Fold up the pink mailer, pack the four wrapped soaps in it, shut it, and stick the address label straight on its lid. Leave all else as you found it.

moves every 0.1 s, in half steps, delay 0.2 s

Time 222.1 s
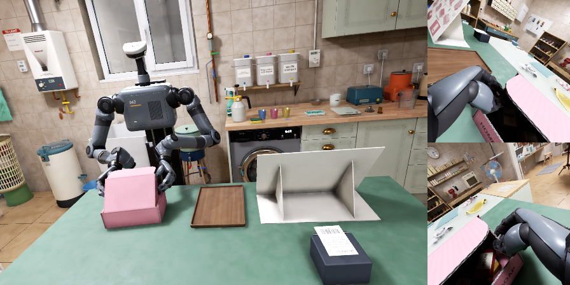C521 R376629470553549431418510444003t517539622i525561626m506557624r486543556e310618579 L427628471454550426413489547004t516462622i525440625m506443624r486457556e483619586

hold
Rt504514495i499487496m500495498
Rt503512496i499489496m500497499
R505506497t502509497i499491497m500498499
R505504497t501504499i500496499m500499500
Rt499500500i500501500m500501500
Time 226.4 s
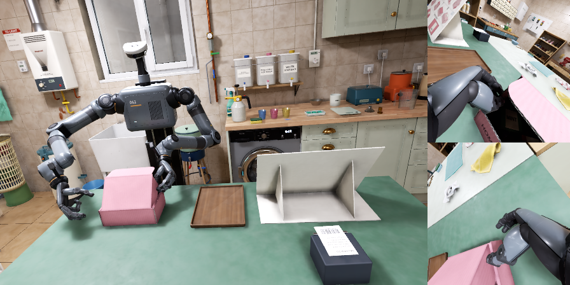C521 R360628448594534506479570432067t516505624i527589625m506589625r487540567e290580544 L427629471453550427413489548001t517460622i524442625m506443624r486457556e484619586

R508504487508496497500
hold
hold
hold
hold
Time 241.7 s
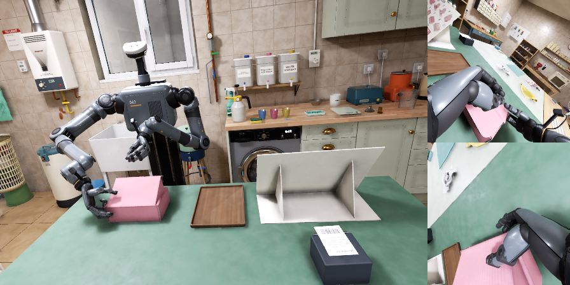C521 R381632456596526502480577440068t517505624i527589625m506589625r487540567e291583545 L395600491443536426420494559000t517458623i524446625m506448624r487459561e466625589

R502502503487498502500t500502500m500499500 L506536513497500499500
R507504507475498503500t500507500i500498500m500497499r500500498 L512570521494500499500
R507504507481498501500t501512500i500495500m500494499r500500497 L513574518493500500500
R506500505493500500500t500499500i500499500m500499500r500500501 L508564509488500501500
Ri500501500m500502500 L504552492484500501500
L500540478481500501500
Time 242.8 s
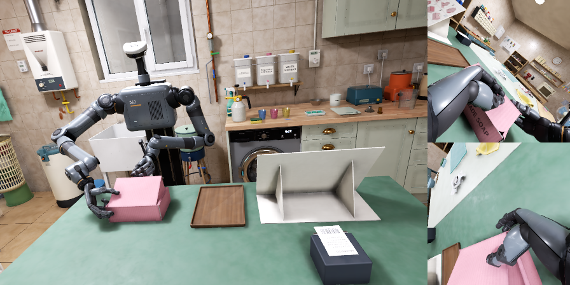C521 R382633457596528499479569430066t517506624i527588625m506589624r487540567e290585548 L398620489443517420420507559000t517458623i524446625m506449623r487459561e474623597

hold
Rr500501500
Rm500497500
Rt500499500i500501500 L499500496
R503502501497500499500r500499500 L498502494
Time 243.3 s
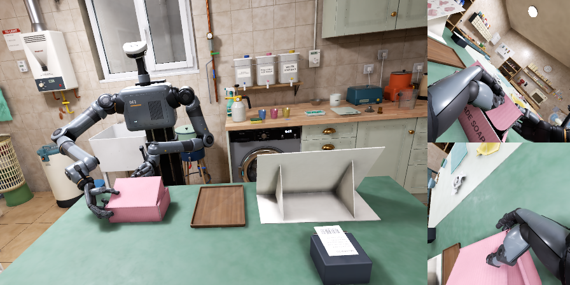C521 R382633457596528499479568430067t517506624i527588625m506590625r487540567e290585548 L397622485442508419419512558000t517458623i524446625m506450623r487459561e473624595

R504504499491500501500 L498504494
R506504501488500501500 L498504494
R504504502488500501500t500499500i500501500 L500504493
R505504504488500501500t499499500 L500506493
R506506505488498501500 L498510494
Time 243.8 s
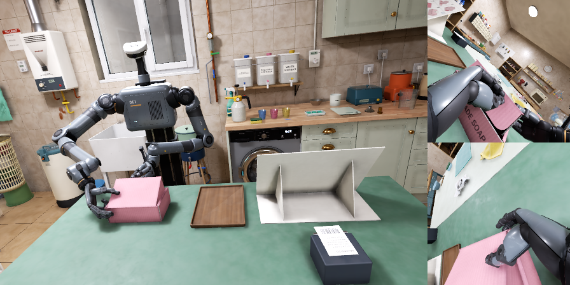C521 R382633457596529497479563426068t518505624i527588625m506589625r487540567e290586549 L397623485443508419419512558000t517458623i524446625m506450623r487459561e472624595

R505508507487498499500t497498500m500499499 L498512497
R505508507486500500500t496497500i500501500m500500499r500501500 L498512497
R503508508487500502500 L498510497
R504508509488500501500t494496500m500501500e501516516 L499510498
R504510509488500501500t493495499m500501500 L499510498
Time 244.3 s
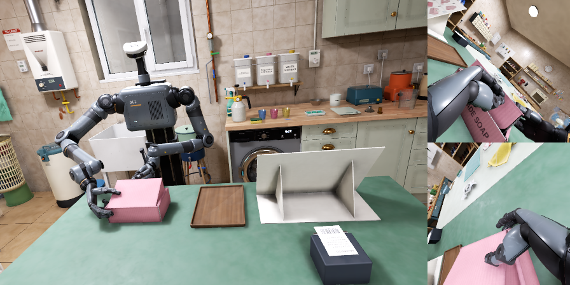C521 R382633457596529494479553418067t520506624i527590625m506589624r487540566e290590553 L397626485443508418419512558000t517458623i524447624m506450623r487459561e472624596

R503510508489500502500t492495499 L497508499
R505510507t491494498 L499504498
R503510505497500502500
Rt490493498
Rr500499501 L498498494
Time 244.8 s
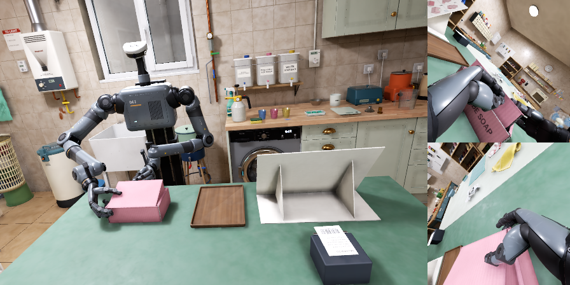C521 R382633458595529492478548415068t520505624i527590625m506590624r487541566e291593555 L397628486443508419419512558000t517459623i524448624m506450623r487459561e472624596

R503510505497498499500t489494499 L498498497
R503512505491498501500 L499494513
R505514507485500503500t488494499 L502488528502500499500
Rt491496498 L507480527511498498500
Rr500500502 L510470518520498498500
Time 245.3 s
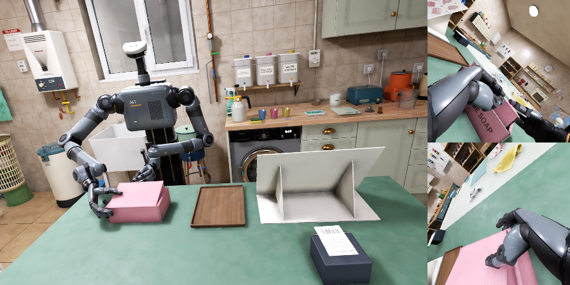C521 R383635458595529490478543412073t514501623i527590625m506590624r487540566e292596558 L397627489443509419419512558000t517458623i524447625m506448624r487459561e473623599

R503504501t497499499 L511462505529496497500
Rt498501500 L509458496535496495500
Rt499502500 L509460489538496495500
Rt500503500 L509466482538496495500
Rt501504500r500501501 L507478471537498494500e469508441
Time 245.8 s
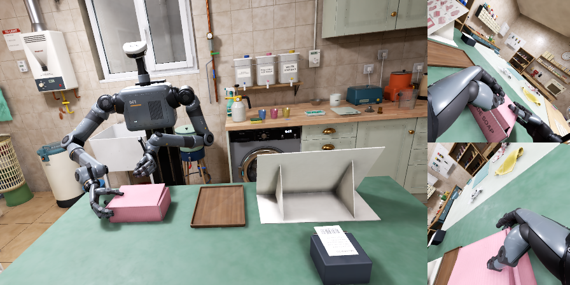C521 R383635458595529489477541412074t512499623i527590625m506590624r487540567e292597559 L399619491446530422418500557000t517458623i524447625m506448624r487459561e473624600

Rt502504501 L504488461536498492500
Rt502504501 L506492457538498491500
Rt502504501 L506494459536498492500
L503496476522498497500
Rt501503500
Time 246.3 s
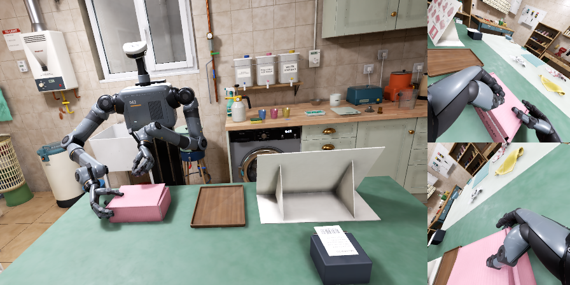C521 R383635458595529489477541412072t515502623i527590625m506590624r487540567e292597559 L401615483451559436416487552000t517458623i524447625m506448624r487459561e463625585

Rt501503500
Rt501503500
L502504499500500500500
L504522499503500501500
Rt500501500 L510540500504500499500
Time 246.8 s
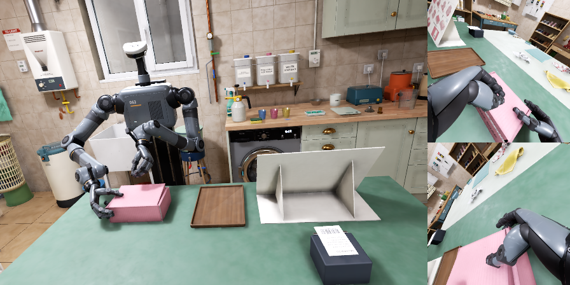C521 R383635458595529489477541412069t517505624i527590625m506590624r487541567e292597559 L401615481452563440415484551000t517458623i524447625m506448624r487459561e459625580

Rr500499500 L510544500504500499500
Rt500498500i500502499m500503500 L508538502
R502498499504500499500t500496500 L504532502
R503494498509500499500i500502500 L501528502
R505492497512500499500t500495500i500504500m500503500 L499526503
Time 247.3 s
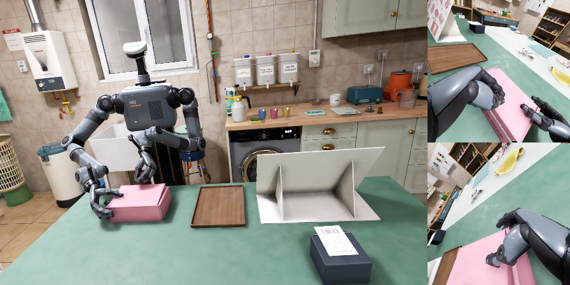C521 R383635458595529489477542412070t517504624i528591625m506591624r487540567e292598559 L403624481452565441415483550000t517458623i524447625m506448624r487459561e461625583

R505492497512498499500t500498500i500501500m500501500 L499524503
R505492497512498499500t500495500i500504500m500505500 L499516503
R505492497512500499500r500500499
L500502500
Ri500501500r500501500
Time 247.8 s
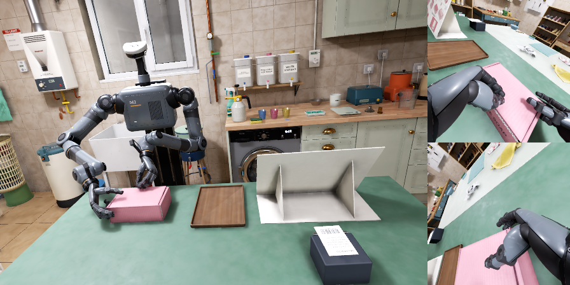C521 R384634458595529493479551417081t517498624i528595624m506595624r487540567e291592554 L403630481452565441415483550000t517458623i524447625m506448624r487459561e462625586

hold
hold
R458492502488500501500t500503500i500498500m500498500 L500506500
R419482505475500503500t500510502i500495501m500495501r500500499 L500512500
R413476511473498507500t501520501i499489501m500489500r500500497 L498514501
R434474517475494513500t501523500i499488501m500488500 L498512501
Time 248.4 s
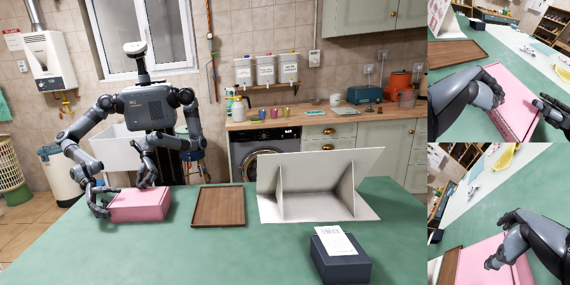C521 R376631458595530491478545413080t517499624i528595625m506596624r487541566e286588558 L404631481452565441415482550000t517458623i524447625m506449623r487459561e462625586

R460472520479492522500t500498499i500498500m500497500r500500501
R483470524482492527500t499494499i500500499m500497500 L503500501
R493468525483492529500t499490499m500501500e481474518 L507472503
R492468527483490531500t500499499i500501499m500498500e481468515 L512442506
R493468529483490531500t500499500i500500499e483470517 L513424508498500501500
